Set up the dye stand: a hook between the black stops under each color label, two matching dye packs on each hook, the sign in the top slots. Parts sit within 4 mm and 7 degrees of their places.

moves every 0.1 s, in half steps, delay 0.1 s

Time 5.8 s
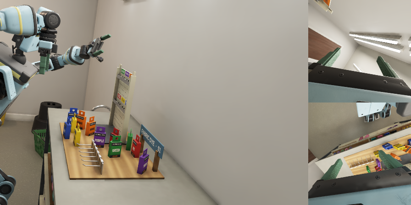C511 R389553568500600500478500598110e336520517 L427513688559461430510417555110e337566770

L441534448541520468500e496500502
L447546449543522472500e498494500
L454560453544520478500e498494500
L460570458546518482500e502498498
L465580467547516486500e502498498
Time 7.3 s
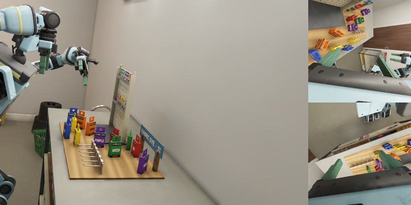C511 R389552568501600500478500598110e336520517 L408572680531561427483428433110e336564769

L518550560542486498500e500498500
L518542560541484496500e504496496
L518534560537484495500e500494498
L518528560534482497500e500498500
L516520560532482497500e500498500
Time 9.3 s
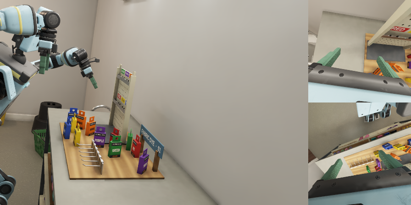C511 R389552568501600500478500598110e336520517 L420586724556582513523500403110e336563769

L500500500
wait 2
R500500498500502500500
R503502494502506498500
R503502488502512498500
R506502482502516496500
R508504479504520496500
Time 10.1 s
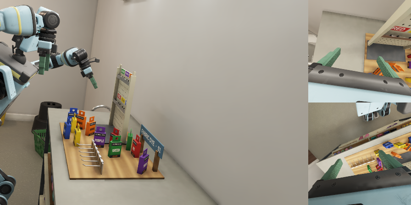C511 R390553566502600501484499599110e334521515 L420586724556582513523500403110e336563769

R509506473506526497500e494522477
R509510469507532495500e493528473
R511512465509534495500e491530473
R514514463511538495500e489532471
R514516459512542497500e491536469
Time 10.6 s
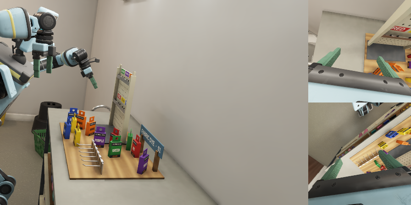C511 R392555558507600507512492599110e332529508 L420586724556582513523500403110e336563769

R516520459512546497500e491540469
R518524460512548497500e493544467
R518528460514550499500e495548467
R520532462516552500500e499552468
R523538466518552502500e503558468
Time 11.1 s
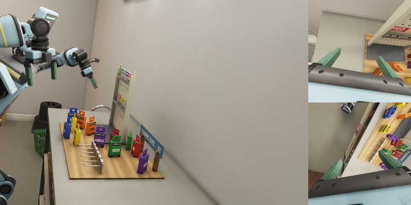C511 R397562547514598516554479581110e330542499 L420586724556582513523500403110e336563769

R525540470518552504500e507558471
R528544477520554504500e513560473
R532546483520554506500e518560476
R533548489519552508500e524562478
R536548497519552508500e530560483
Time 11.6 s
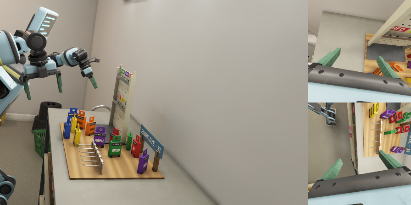C511 R405573540521595525587470540110e334559492 L420585724556582513523500403110e336563769

R537546508519550510500e535558487
R541546516519550510500e543556492
R542544524517548510500e547550496
R543540534517546512500e548546499
R542536540517544512500e556544503
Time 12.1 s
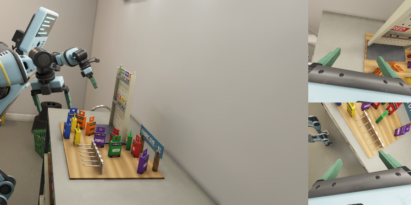C511 R416586543526592531597476491110e346573490 L420585724556582513523500403110e336563769

R542530546515542509500e558536507
R541526552513540509500
R539524558511540509500
R537518560509538507500e558514520 Le500500498
R534512562510536505500e556508521
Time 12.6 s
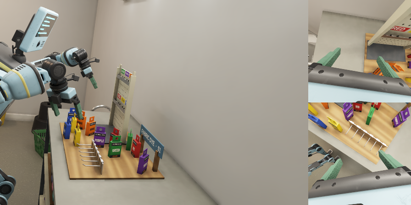C511 R427594557529590533587489452110e363581494 L420586724556582513523500403110e336563769

R530506561510534503500e552500523 Le500502500
R526506561508532503500e552496523
R524500561508530501500e550490527
R522498560506528499500e546486528 Le498496500
R519496554506528499500e542482528 Le498498500
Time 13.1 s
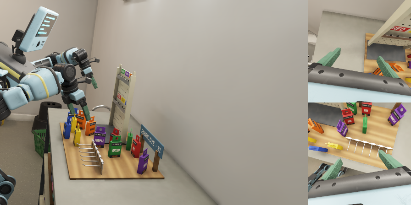C511 R435595574537588530569496427110e377579501 L420585724556582513523500403110e336562769

R515494552506526497500e538480528
R514492547507524495500e532478525 Le498496500
R512494543505522494500e530476527
R510494539504520496500e528476527
R509490537507518495500e522474524
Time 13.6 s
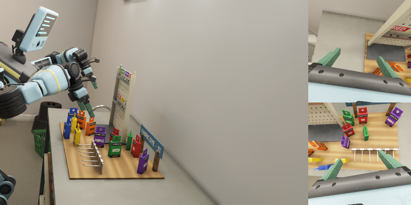C511 R439593587546585524550498413110e386573509 L420586724556582513523500403110e336562769

R507492531505516494500e516478518
R506494525505512494500e514480519
R504494522502510496500e513484515
R504494518502510496500e511486513
R503496514502508496500e507490509
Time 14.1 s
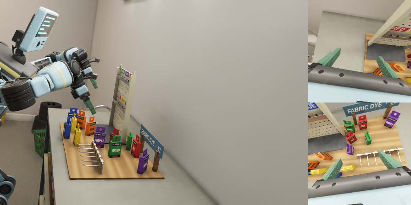C511 R441592595553582521538499408110e390568513 L420586724556582513523500403110e336562769

R501496510502506498500e504490504
R501498506502504498500e502492504
hold
hold
hold
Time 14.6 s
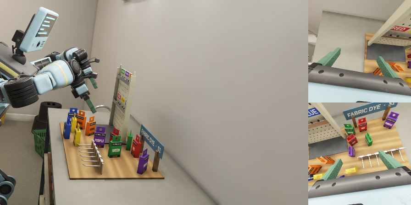C511 R442591597555581520534500406110e391566514 L420586724556582513523500403110e336562769

R500508500502500502460
R502520500508500503460
R504552498514500505460
R504580496520500506460
R506598497521500508460
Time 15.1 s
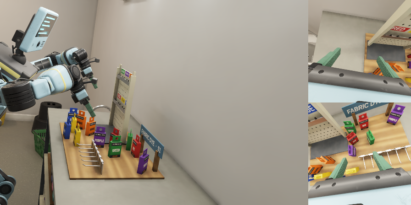C511 R442601597552581528534510406063e388572510 L420586724556582513523500403110e336562769

R506602499523498508460
R506602499523498508473e472540473
R504596498522500506500e476532480
R502578498516500504500e483526486
R500554498508500503500
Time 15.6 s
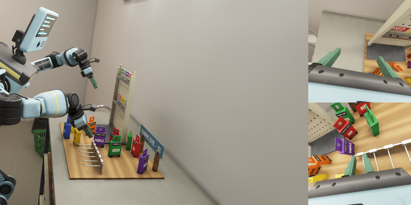C511 R444627596547577543533530411022e382583505 L420586724556582513523500403110e336562769

R500528500
hold
hold
hold
hold
R497518508
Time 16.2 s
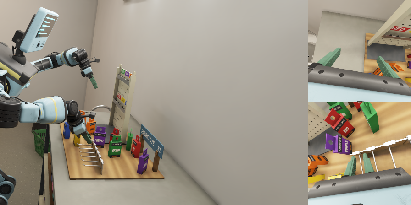C511 R444631596547577544533531411022e382584504 L420586724556582513523500403110e336562769

R496538516502498500500
R494544518
R495538514
R497522508
R500506502
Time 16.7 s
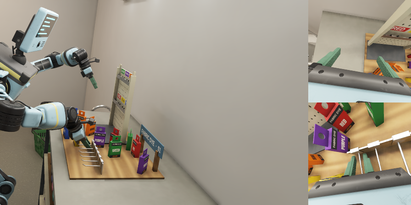C511 R443640600546576545534532411022e385587507 L420586724556582513523500403110e336562769

hold
R500500498500500500478
hold
R500500500
hold
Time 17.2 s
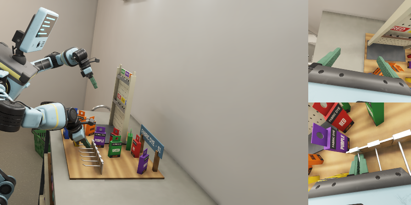C511 R443640599546576545533532411003e384587506 L420586724556582513523500403110e336562769

R500500500500500500500
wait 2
R500474500
R500444502500500500500
R499418508e502468500
R498402518
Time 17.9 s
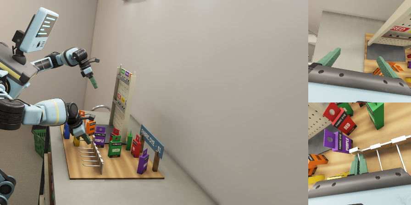C511 R443629600546576545533532411003e384584506 L420585724556582513523500403110e336562769

R494404542
R492416564
R494438584
R499458598e569466581
R502472609
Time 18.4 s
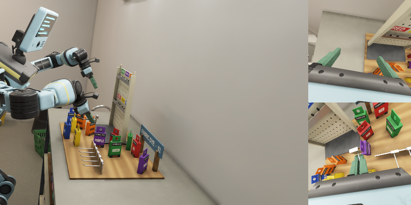C511 R442609619546577545533532411003e398575520 L420585724556582513523500403110e336562769

R504480609500500500500
R504484609
R506484609500500500500e544480607
R506484609e534474606
R504484609
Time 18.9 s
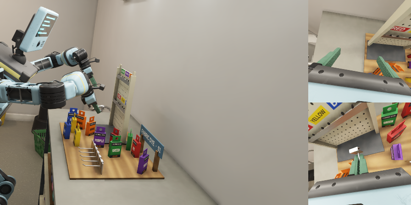C511 R443604649545577544533532411003e412569549 L420585724556582513523500403110e336562769

R504486609
R506484609
R506484607
R506484607e494484606
R508484607
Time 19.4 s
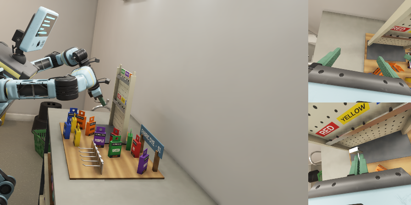C511 R445600679545577544533532411003e414566579 L420586724556582513523500403110e336562769

R513486600500500500500
R525492573
R534500541
R527500517
hold
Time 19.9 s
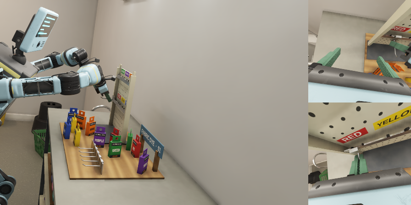C511 R451599696545578544533532411003e410566597 L420586724556582513523500403110e336562769

L500500500
hold
hold
hold
R506504501502502500500
R512506503502504500500
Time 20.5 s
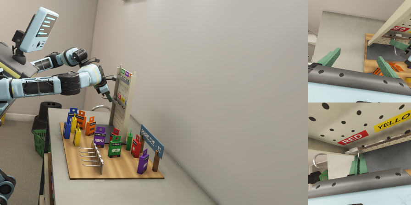C511 R451599696545577545532532411003e410567597 L420586724556582513523500403110e336562769

R512508503
R508508503500500502500
R504512502
R500516502
R500520500502500498500
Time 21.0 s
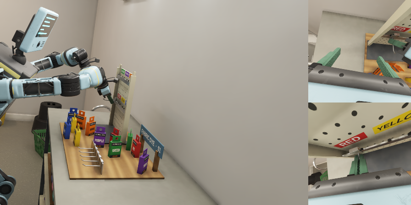C511 R453602697545578544531533411003e410569598 L420586724556582513523500403110e336562769

R500520500502500496500
hold
R500504500
hold
hold
R500500500500500500513
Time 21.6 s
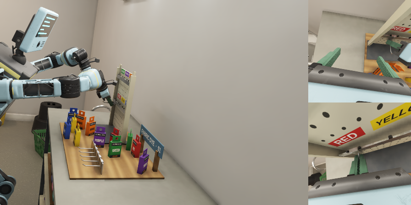C511 R453605697546576545532533411003e411570597 L420586724556582513523500403110e336562769

hold
hold
hold
R494488497
R483470492
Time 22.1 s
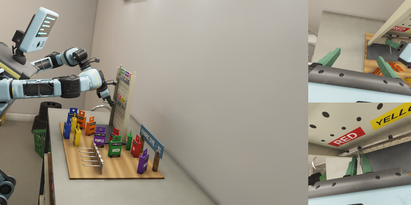C511 R453604696546576545532533411016e411570597 L420586724556582513523500403110e336562769

R478460480498500500500
R478460462496500500500
R486476438494500497506
R500500416492500497500
R511518401492500497500e513496409
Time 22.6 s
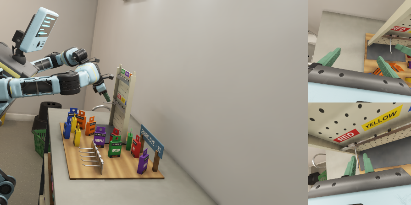C511 R448597683548577542532529410022e413564585 L420586724556582513523500403110e336562769

R512522395492500497500
R512522395492500499500
R510524394490500499500
R512522395490500497500
R512520397492500497500
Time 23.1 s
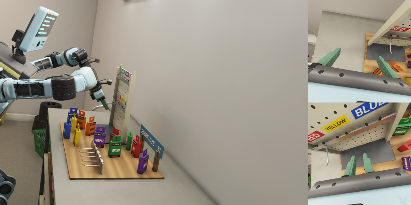C511 R451603654550579536533521408022e413566559 L420586724556582513523500403110e336562769

R510522394492500497500e480506410
R508524396490500497500
R506526396490500497500
R504530398492500499500
R500534398492500499500
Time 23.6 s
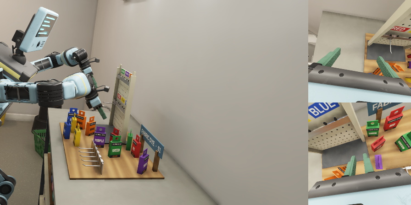C511 R453610626552580530534513407022e406570535 L420586724556582513523500403110e336562769

R496534399490500497500e457516422
R492538399490500497500e451516423
R487540402492500497500e447520427
R483546404492500497500e440524430
R480546410492500497500
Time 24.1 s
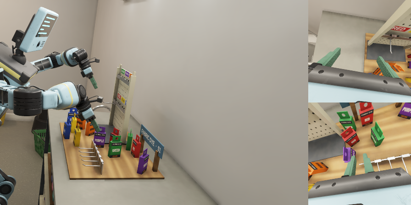C511 R450621598554580524534505406022e392576514 L420586724556582513523500403110e336562769

R483544430492500497500
R488544459
R496532482
R499516494
hold
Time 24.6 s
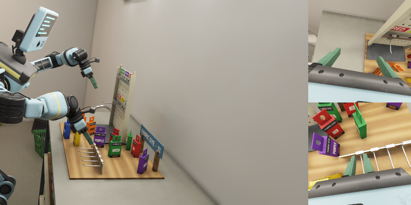C511 R447630588555581521534501406022e385581507 L420586724556582513523500403110e336562769

hold
hold
hold
R502522500498498502500
R504544500
R502548500
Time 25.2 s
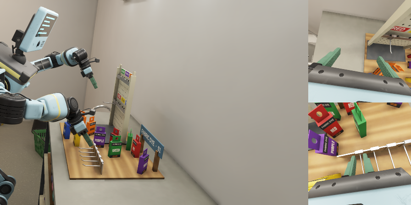C511 R447635588554581521535501406022e385582507 L420586724556582513523500403110e336562769

R500542500
R500524500
R500508500
hold
R498500500500500500478
hold
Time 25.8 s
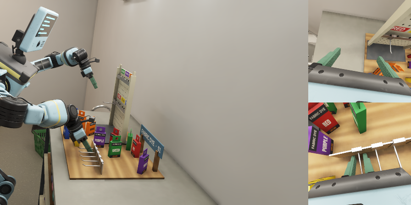C511 R447640588555581521535501406022e386584507 L420586724556582513523500403110e336562769

hold
hold
hold
hold
R502476500
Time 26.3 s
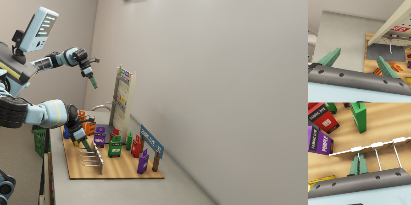C511 R447640588555581521535501406003e386584507 L420586724556582513523500403110e336562769

R501450506e504478504
R503430528e520468520
R507422555e539466538
R513424576
R508436583
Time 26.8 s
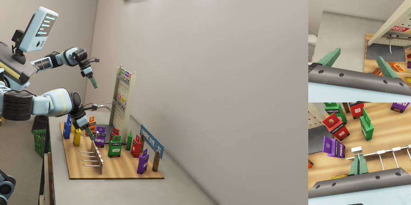C511 R448623598554581521535501406003e393577514 L420585724556582513523500403110e336562769

R506440589
R505442591e552462583
R507448595e548460589
R507454595e541464592
R507460597500500500500
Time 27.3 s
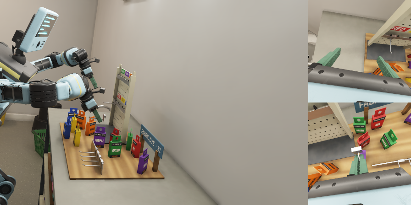C511 R450608623554581520535500406003e406567537 L420586724556582513523500403110e336562769

R507464599
R508470601
R508474603
R506480605e510480601
R508486603
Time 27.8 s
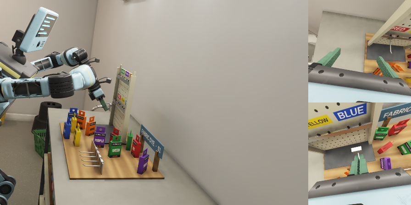C511 R453600651554582520535500406003e413561564 L420586724556582513523500403110e336562769

R510490603
R515496596
R526500569
R532504539
R523504514
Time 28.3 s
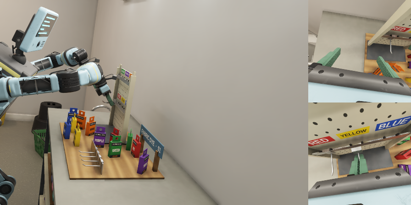C511 R458599673554582520535500406003e412562587 L420586724556582513523500403110e336562769

R510502503500500500500
hold
hold
hold
R500500498
hold
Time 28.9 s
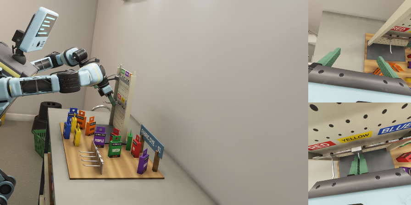C511 R459600673554582520535501406003e412562588 L420586724556582513523500403110e336562769

hold
R506500501
R510500499
R510502501500502502500
R508506501
